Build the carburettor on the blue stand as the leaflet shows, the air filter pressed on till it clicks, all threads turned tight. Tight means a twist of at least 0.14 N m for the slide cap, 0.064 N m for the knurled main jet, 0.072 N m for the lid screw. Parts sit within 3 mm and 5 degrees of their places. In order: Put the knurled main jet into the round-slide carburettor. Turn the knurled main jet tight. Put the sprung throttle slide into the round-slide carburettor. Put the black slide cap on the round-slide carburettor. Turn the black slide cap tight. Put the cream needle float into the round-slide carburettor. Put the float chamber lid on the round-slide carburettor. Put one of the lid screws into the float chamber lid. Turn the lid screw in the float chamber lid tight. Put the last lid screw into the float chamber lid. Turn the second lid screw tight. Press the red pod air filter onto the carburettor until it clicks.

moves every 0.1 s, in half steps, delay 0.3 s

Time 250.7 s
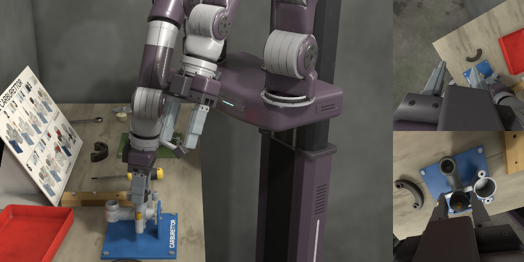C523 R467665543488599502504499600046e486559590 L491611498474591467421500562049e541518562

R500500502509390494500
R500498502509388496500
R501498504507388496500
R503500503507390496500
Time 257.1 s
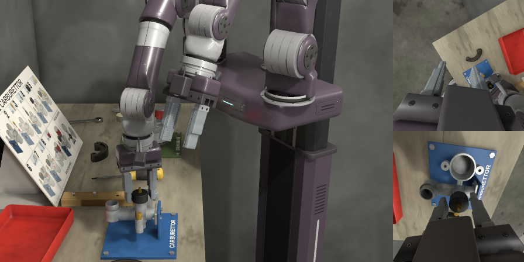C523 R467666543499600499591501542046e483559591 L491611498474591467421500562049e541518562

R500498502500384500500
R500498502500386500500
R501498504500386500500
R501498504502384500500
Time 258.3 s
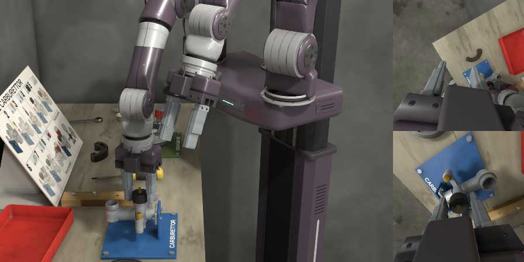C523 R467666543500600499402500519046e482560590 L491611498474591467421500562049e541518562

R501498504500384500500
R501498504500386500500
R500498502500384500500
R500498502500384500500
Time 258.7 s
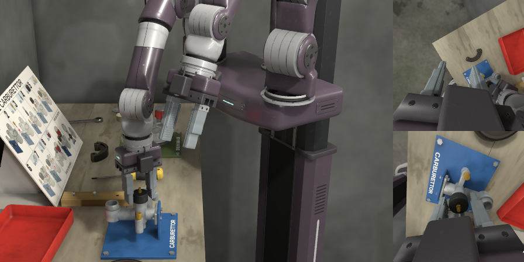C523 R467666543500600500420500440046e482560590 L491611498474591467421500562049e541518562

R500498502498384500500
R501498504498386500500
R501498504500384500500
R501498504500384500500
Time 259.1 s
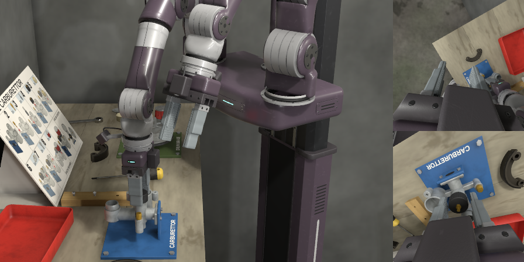C523 R467666543500600500491500400046e482560590 L491611498474591467421500562049e541518562

R500498502500386500500
R500498502500410500483
R500498502500454500500
hold
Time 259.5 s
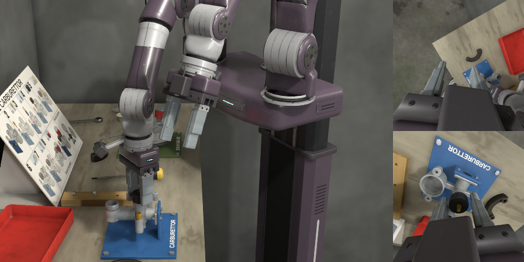C523 R467666543500600500568500427046e482560591 L491611498474591467421500562049e541518562

hold
R500498502498526500500
R500498502498570500500
R500498502500602500490
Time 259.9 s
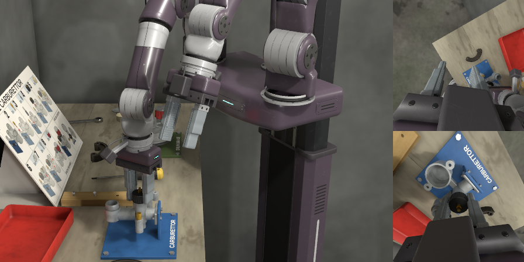C523 R467666543500600500587500451035e483560591 L491611498474591467421500562049e541518562

R500498502500614500500
R500498502500616500500
R500498502500616500500
R500498502500616500500
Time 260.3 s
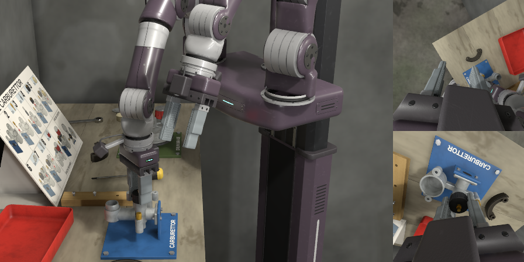C523 R467666543500600500550500414035e483560591 L491611498474591467421500562049e541518562

R500498502500616500500
R500498502498616500500
R500498502500614500500
R500498502500616500500
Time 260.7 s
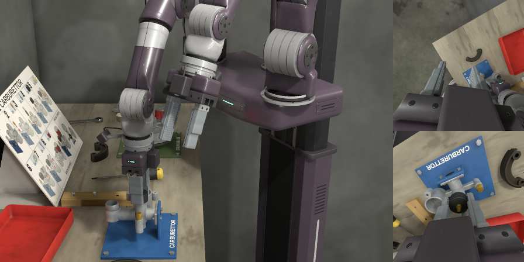C523 R467666543500600500469500405035e482560591 L491611498474591467421500562049e541518562

R500498502500616500500
R500498502500614500500
R500498502500616500500
R500498502500614500500
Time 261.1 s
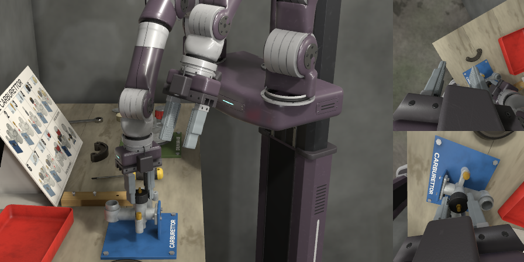C523 R467666543500600499413500451035e482560591 L491611498474591467421500562049e541518562

R500498502500614500500
R500498502500616500500
R500498502500616500500
R500498502500616500500
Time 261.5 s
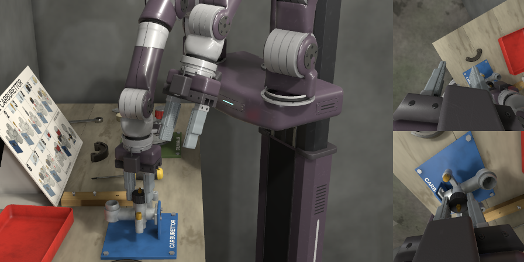C523 R467666543500600499408500540035e482560591 L491611498474591467421500562049e541518562

R500498502500616500500
R500498502500614500500
R500498502500614500500
R500498502500616500500
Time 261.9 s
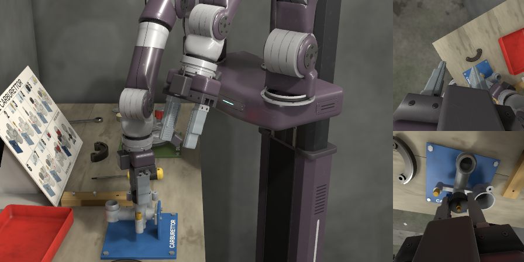C523 R467666543500600499469501595035e482560591 L491611498474591467421500562049e541518562

R500498502500614500500
R500498502500616500500
R500498502500616500500
R500498502500614500500
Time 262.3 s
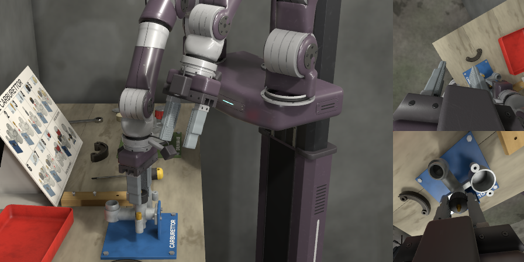C523 R467666543500600499550501587035e483560591 L491611498474591467421500562049e541518562

R500496502500616500500
R500496502500592500500
R500496502500544500500
hold
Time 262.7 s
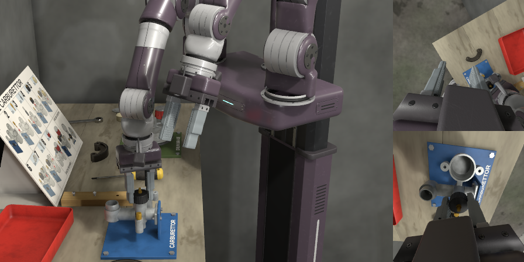C523 R467666543499600499598501521035e483560591 L491611498474591467421500562049e541518562

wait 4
R500494502
hold
hold
R500494502498500500511
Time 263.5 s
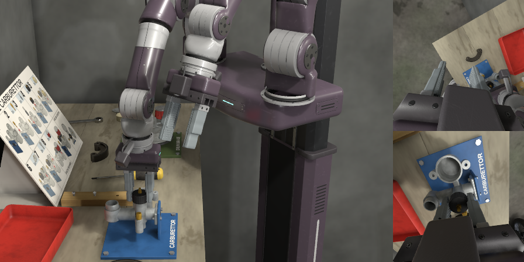C523 R467666543500600500600500491035e483560591 L491611498474591467421500562049e541518562

hold
hold
hold
R501500504502476500500
R501500504500432500500
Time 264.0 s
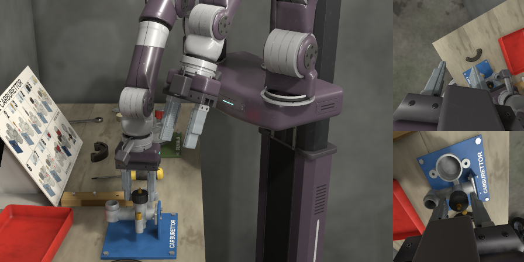C523 R467666543499600499600500491046e483559591 L491611498474591467421500562049e541518562

R500498502500400500500
R500498502500390500500
R501498504500388500500
R501498504500388500500
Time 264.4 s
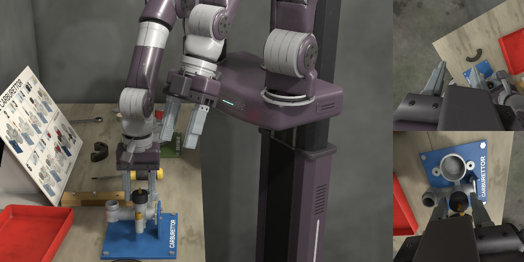C523 R467666543500600499599500513046e483560591 L491611498474591467421500562049e541518562

R500498502500388500500
R500500502500388500500
R500500502500388500500
R500498502500388500500
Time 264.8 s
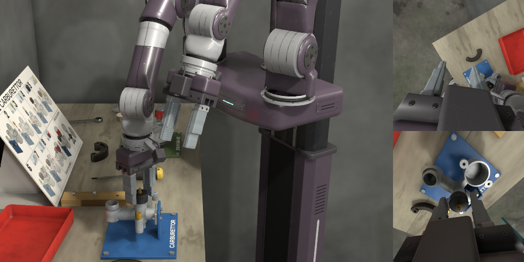C523 R467666543499600499559501581046e483560591 L491611498474591467421500562049e541518562

R501498504500388500500
R501498504500388500500
R500498502500386500500
R500498502500386500500
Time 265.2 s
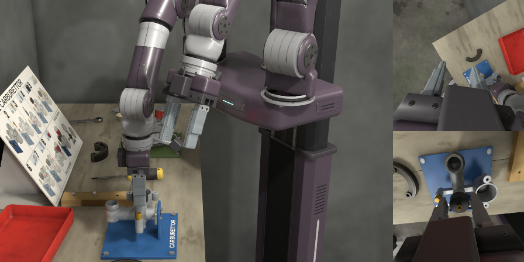C523 R467666543499600499481501598046e483560591 L491611498474591467421500562049e541518562

R500498502500388500500
R500498502500388500500
R500498502500388500500
R501498504500388500500
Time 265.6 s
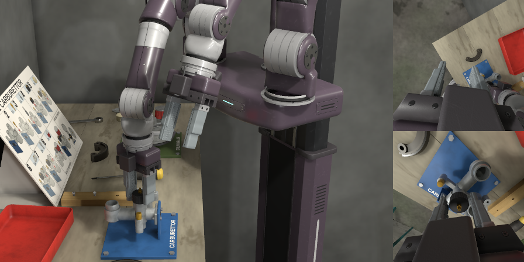C523 R467666543500600499415500553046e483560591 L491611498474591467421500562049e541518562

R501498504500386500500
R501498504500388500500
R500498502500390500500
R500498502500386500500
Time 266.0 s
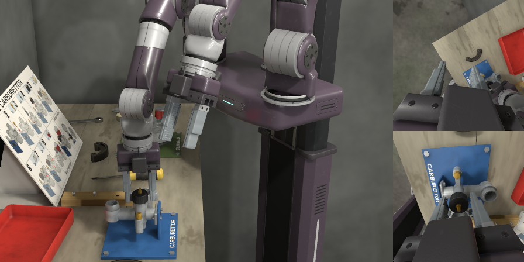C523 R467666543500600499403500475046e483560591 L491611498474591467421500562049e541518562

R500498502500386500500
R501498504500386500500
R501498504500388500500
R501498504498388500500
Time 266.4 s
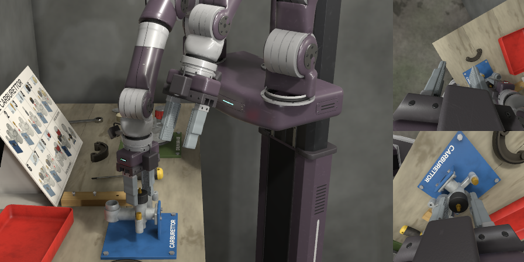C523 R467666543500600500452500412046e483560591 L491611498474591467421500562049e541518562

R500498502498388500500
R500498502500388500500
R500498502500410500482
R500498502500454500500
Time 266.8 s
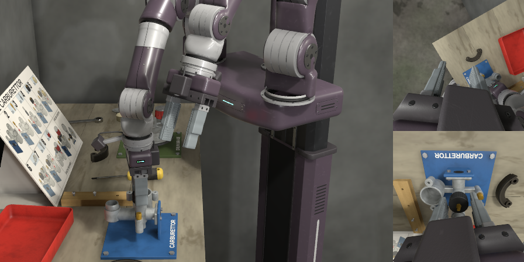C523 R467666543500600500532500405046e483560591 L491611498474591467421500562049e541518562

R500498502
hold
R500498502500526500500
R500498502500568500490
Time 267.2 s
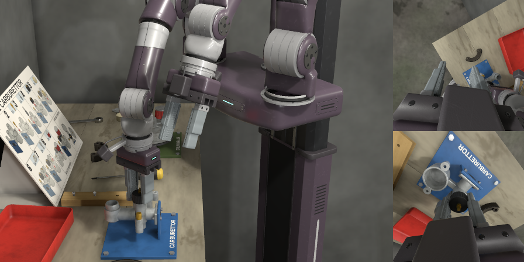C523 R467666543500600500580500440035e483560591 L491611498474591467421500562049e541518562

R500498502498600500500
R500498502498612500500
R500498502500614500500
R500498502500614500500
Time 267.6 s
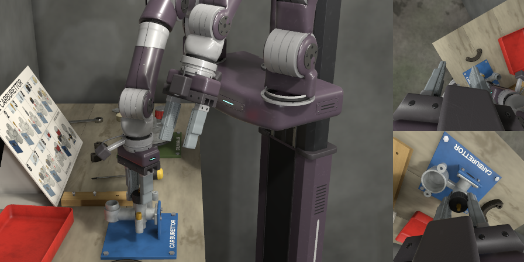C523 R467666543500600500565500424035e483560591 L491611498474591467421500562049e541518562

R500498502500612500500
R500498502500612500500
R500498502498612500500
R500498502498614500500
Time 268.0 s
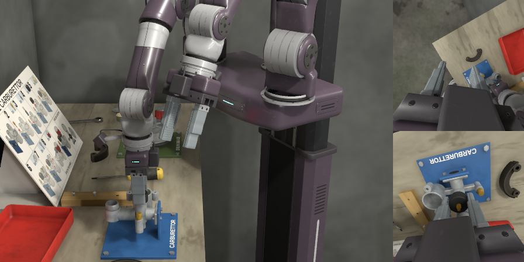C523 R467666543500600500489500401035e483560591 L491611498474591467421500562049e541518562

R500498502500612500500
R500498502500614500500
R500498502500612500500
R500496502500612500500
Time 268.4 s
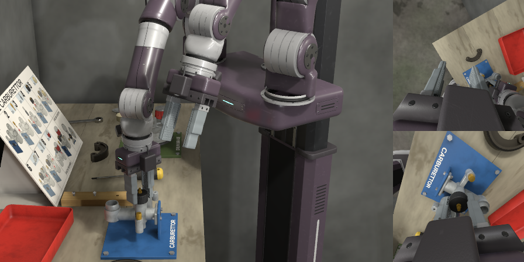C523 R467666543500600499421500439035e483560591 L491611498474591467421500562049e541518562

R500496502500612500500
R500496502500612500500
R500496502500614502500
R500496502500612502500
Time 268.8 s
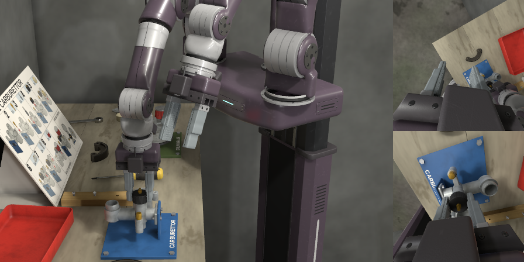C523 R467666543500600499401500517035e482560591 L491611498474591467421500562049e541518562

R500496502500612500500
R500496502500612500500
R500496502500614502500
R500496502500614500500
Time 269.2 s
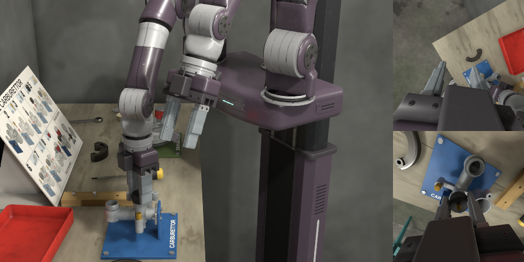C523 R467666543500600499445501584035e483560591 L491611498474591467421500562049e541518562

R500496502500614500500
R500496502500614500500
R500496502500618500500
R498498502500616500500
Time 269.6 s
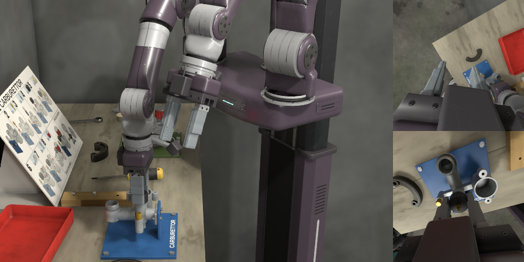C523 R467666543500600499523501597035e483560591 L491611498474591467421500562049e541518562

R498498502500618500500
R500498502500618500500
R500498502500594500500
R500498502500548500500
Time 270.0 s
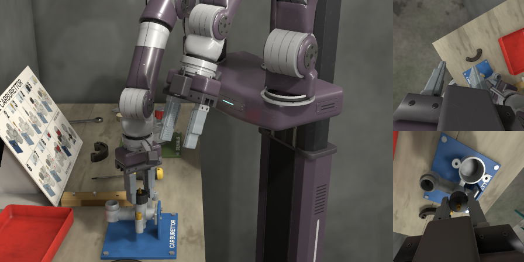C523 R467666543500600499586501551036e483560591 L491611498474591467421500562049e541518562

hold
hold
hold
hold
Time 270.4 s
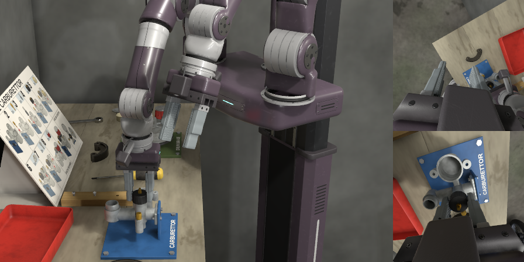C523 R467666543500600500600500493035e483561591 L491611498474591467421500562049e541518562

hold
R501500506
hold
hold
R501500506500504500511
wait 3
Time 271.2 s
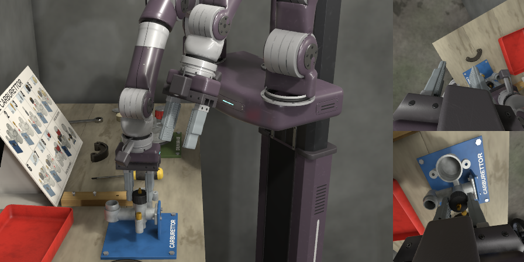C523 R467666543500600499600500492035e483560591 L491611498474591467421500562049e541518562

R500486502
R500462502
R492446510
R481444523
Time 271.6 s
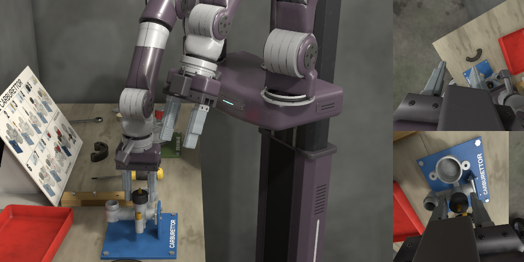C523 R467666544500600500600500490046e483560591 L491611498474591467421500562049e541518562

R463458543500502500500
R443478566500506500500
R431494585500508500497
R432502591498508502500
